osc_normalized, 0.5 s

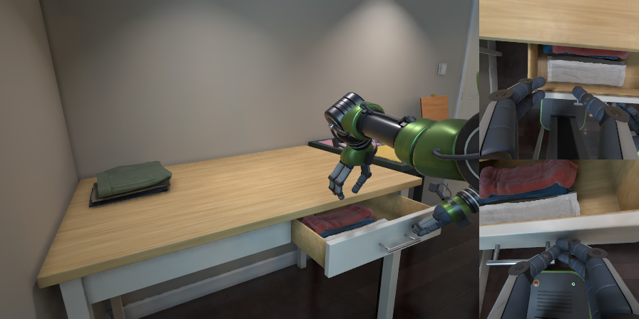R 320 -110 760, 62 11 -78, 6 -99 -9, 0, tips 0 -5 144, 12 4 145, -12 3 146. L 394 96 897, 25 0 -97, -1 -100 0, 41, tips 0 30 146, 12 -29 147, -12 -29 147. Base. Camera -130 625 1184, 89 -37 -26, -39 -92 -5

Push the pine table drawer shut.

[0.222, -0.002, -0.011, 0.017, -0.218, 0.002, 1.00, 0.000, 0.000, 0.000, 0.000, 0.000, 0.000, 0.000, 0.000, 0.000, 0.000, 0.000, 0.000, 0.000, 0.000, 0.000, 0.34, 0.000, 0.000, 0.000, 0.000, 0.000, 0.000, 0.000, 0.000, 0.000, 0.000, 0.000, 0.000]
